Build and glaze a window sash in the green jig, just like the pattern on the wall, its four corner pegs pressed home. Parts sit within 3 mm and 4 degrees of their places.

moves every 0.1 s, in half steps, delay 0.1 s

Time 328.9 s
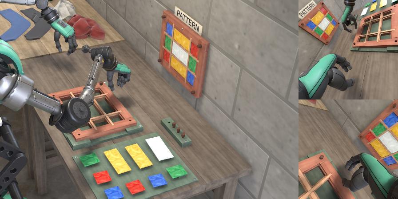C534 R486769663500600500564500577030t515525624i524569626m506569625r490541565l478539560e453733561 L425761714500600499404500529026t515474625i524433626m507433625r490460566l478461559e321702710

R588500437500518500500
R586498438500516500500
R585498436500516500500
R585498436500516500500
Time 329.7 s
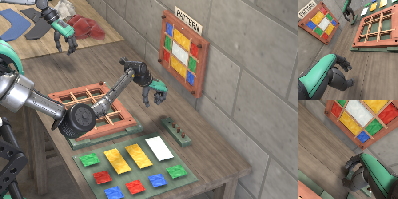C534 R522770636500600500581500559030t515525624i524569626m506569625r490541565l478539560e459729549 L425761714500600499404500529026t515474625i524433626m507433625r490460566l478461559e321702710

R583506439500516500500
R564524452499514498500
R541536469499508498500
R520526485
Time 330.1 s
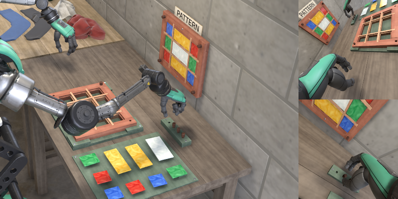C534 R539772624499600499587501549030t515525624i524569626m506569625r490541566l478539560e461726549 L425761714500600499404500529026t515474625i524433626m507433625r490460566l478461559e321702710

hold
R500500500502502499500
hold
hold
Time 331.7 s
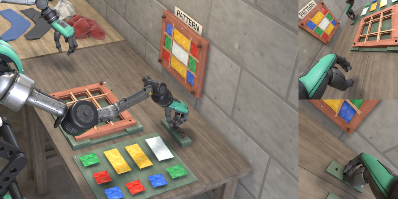C534 R541781622500600499588500548005t515535625i525553626m507557626r490541566l478539560e460727550 L425761714500600499404500529026t515474625i524433626m507433625r490460566l478461559e321702710

R500486500l501500497
R497470499i499495498m500493497r500500497
R488452503500498500500r500500497l501500497
R471444508500496500500t501510496m500492496
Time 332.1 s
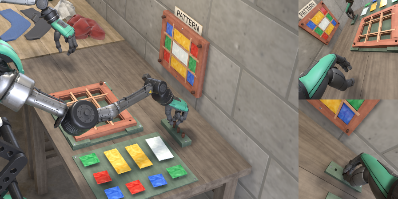C534 R541778622500600499588500547002t515538624i524552625m506558626r490541563l479539557e461726549 L425761714500600499404500529026t515474625i524433626m507433625r490460566l478461559e321702710

R440454518500492500500r500500497l500500498
R411476526500488500500l500500498
R396492531500486500500r499501497l500500498
R392498532501486502500
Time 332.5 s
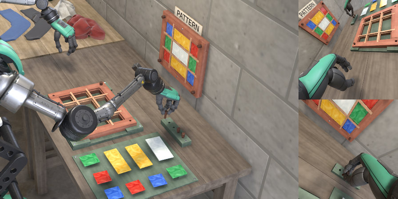C534 R529769625501600499585500552002t515538624i524551625m506558625r491540559l479539554e460728543 L425761714500600499404500529026t515474625i524433626m507433625r490460566l478461559e321702710

R392502532499486503500
R392502532499486503500t500511497r500501498l500501499
R390502533499486503500
R390502533498486501500e486516498
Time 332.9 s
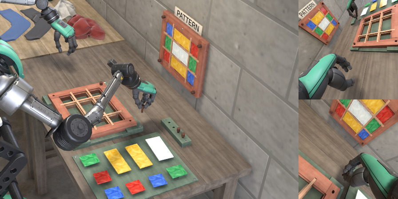C534 R507768632501600499580500560002t515538624i524551625m506558625r490541557l479540552e456733539 L425761714500600499404500529026t515474625i524433626m507433625r490460566l478461559e321702710

R390502533500486500500i499497499r500501499l500501499e488514503
R392500532501486502500
R391502531499486503500
R394500532499486503500
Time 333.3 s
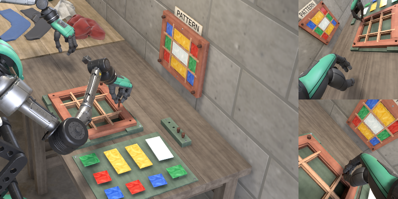C534 R484769639501600499573500568002t515538624i524551625m506558625r490542556l478541551e453737540 L425761714500600499404500529026t515474625i524433626m507433625r490460566l478461559e321702710

R392500532501488502500
R392500532500488500500
R392500532500486500500
R392500532498486501500
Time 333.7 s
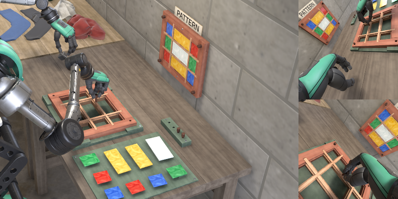C534 R461769646501600500567500574002t515538624i524551625m506558625r490543556l478541551e449741545 L425761714500600499404500529026t515474625i524433626m507433625r490460566l478461559e321702710

R392500532499486503500
R394500532501486502500t500509497i499497499l500501500e479512542
R396500531500486500500t500511496
R401500528500488500500t500509497
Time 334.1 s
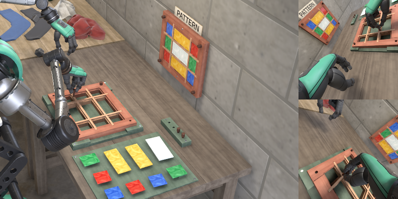C534 R438769653500600499559500581002t515538624i524551625m506558625r490543556l478541551e444745553 L425761714500600499404500529026t515474625i524433626m507433625r490460566l478461559e321702710

R421510524501490502500t500508497i499498499m500493497
R446520515501492502500t500507498
R473516508i499499500
R492506501
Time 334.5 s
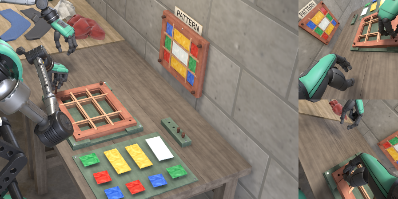C534 R422771658500600500553500585003t515537624i524551625m506558625r490543556l478542551e439747561 L425761714500600499404500529026t515474625i524433626m507433625r490460566l478461559e321702710

R500500500500500500500
hold
hold
R500502500497500503500
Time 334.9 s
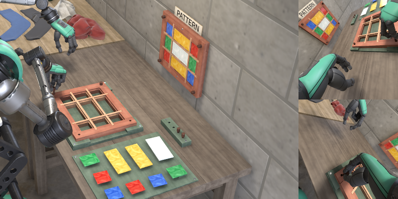C534 R420772658500600500552500585003t515537624i524552626m506558625r490543556l478542551e438748561 L425761714500600499404500529026t515474625i524433626m507433625r490460566l478461559e321702710

R499502503495500504500
R499506503
R500510500
R499514498
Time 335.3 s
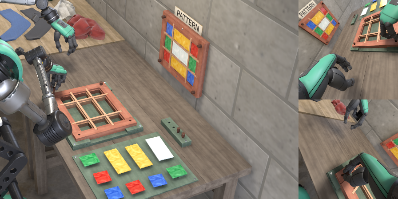C534 R420773659498600497552503585003t515537624i524552626m506558625r490543556l478542551e438747562 L425761714500600499404500529026t515474625i524433626m507433625r490460566l478461559e321702710

R500512500
hold
hold
hold
R500502500t500504499i500499500m500497499
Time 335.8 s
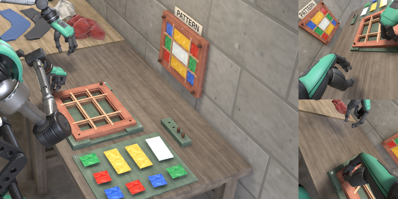C534 R420775659498600497552503585003t515537624i524552626m506558625r490543556l478542551e437748561 L425761714500600499404500529026t515474625i524433626m507433625r490460566l478461559e321702710

R500504500t500501500i500499500m500499500
Rt500499500i500501500m500501500
R499500498t500498500i500502500m500502500
R499482498t500498500i500504500m500502500
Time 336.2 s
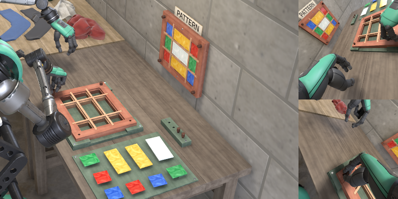C534 R420775659498600498552503585005t514535625i524552626m506559626r490543556l478542551e437748561 L425761714500600499404500529026t515474625i524433626m507433625r490460566l478461559e321702710

R500466496t500497500i500504500m500503500
R497472477501500497500t500493500i500514501m500508500r500500503l501498503
R494490457505500496500t501490500i500514500m500510500r500499504l500499503e512500464
R495508465i500512500m500507500r500498507l501498505
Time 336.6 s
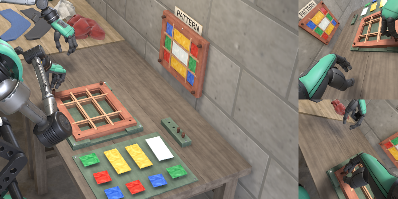C534 R420770656499600498552502585018t514530625i524561626m506565626r490542557l478541552e438748561 L425761714500600499404500529026t515474625i524433626m507433625r490460566l478461559e321702710

R498518486m500502500
R499524498r500500504
R502528499497500499500r500500502l500500502
R502530499r500500502
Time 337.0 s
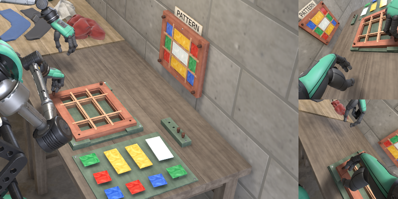C534 R419773653500600500552499585030t515524625i524568625m506569626r490541563l479540556e439748555 L425761714500600499404500529026t515474625i524433626m507433625r490460566l478461559e321702710

R501532497i500502500l500500502
R501528497r500500502
Ri500503501l500500501
Ri500504502l500500501
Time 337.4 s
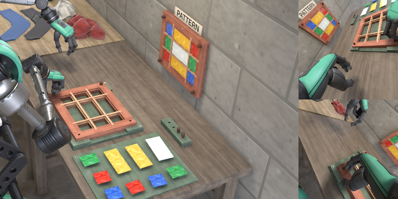C534 R419775653501600502552498585029t515524625i524567624m506569626r490541566l478540559e438749555 L425761714500600499404500529026t515474625i524433626m507433625r490460566l478461559e321702710

hold
Ri500505502
Ri500506502
R503516497
R505496496i500506502
R513474494i500506502
R545466489498506501500
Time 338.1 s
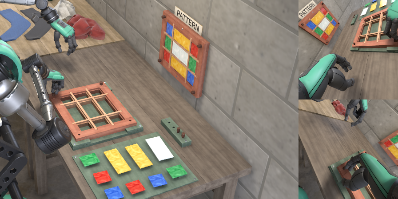C534 R419775652501600501552499585031t515524625i523570626m506569626r490541566l478540559e439749555 L425761714500600499404500529026t515474625i524433626m507433625r490460566l478461559e321702710

R577472477498510501500i500498499
R597488468498512501500i500496499
R602494468500512500500e532478453
R604498469500512500500e529476452
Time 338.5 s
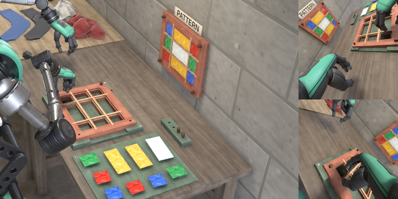C534 R433770648500600499557500582031t515524625i523571626m506569626r490541566l478540559e443746550 L425761714500600499404500529026t515474625i524433626m507433625r490460566l478461559e321702710

R606498468500514500500e524476456
R604500469500514500500
R604500469499512498500
R604498469499512498500
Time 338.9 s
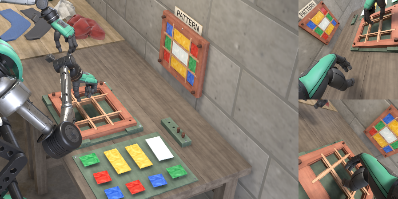C534 R455770642500600499565501576031t515524625i523569626m506569626r490541566l478540559e448741540 L425761714500600499404500529026t515474625i524433626m507433625r490460566l478461559e321702710

R604498469502512499500
R604498469502514499500
R605498467500514500500
R604498467500512500500
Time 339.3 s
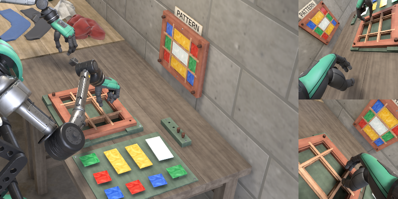C534 R477770635500600500571500570031t515524625i523569626m506569626r490541566l478540559e451737534 L425761714500600499404500529026t515474625i524433626m507433625r490460566l478461559e321702710

R604500469500512500500
R604500469499512498500
R604500467501514497500e517478499
R604498469502514499500
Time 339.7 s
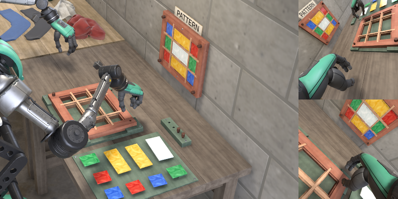C534 R500770628500600499577501564031t515524625i523569626m506569626r490541566l478540559e454733533 L425761714500600499404500529026t515474625i524433626m507433625r490460566l478461559e321702710

R604498469500512500500
R603498470499512498500
R603500470501512497500
R603502470502512499500
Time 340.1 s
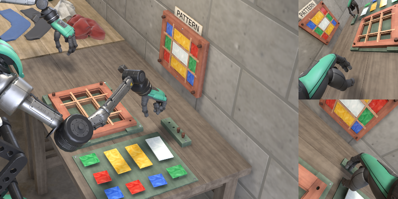C534 R522770621499600499583501556031t515524625i523569626m506569626r490541566l478540559e458729535 L425761714500600499404500529026t515474625i524433626m507433625r490460566l478461559e321702710

R598506470500512500500
R579522476499510498500
R553536486501508497500
R525528493
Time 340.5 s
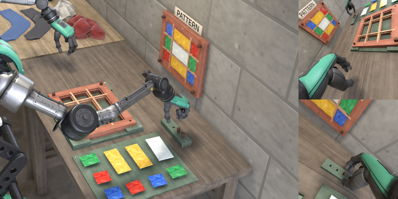C534 R542772615499600499587501549031t515524625i523569626m506569626r490541566l478540559e462724543 L425761714500600499404500529026t515474625i524433626m507433625r490460566l478461559e321702710

hold
hold
R498502501499500498500
hold
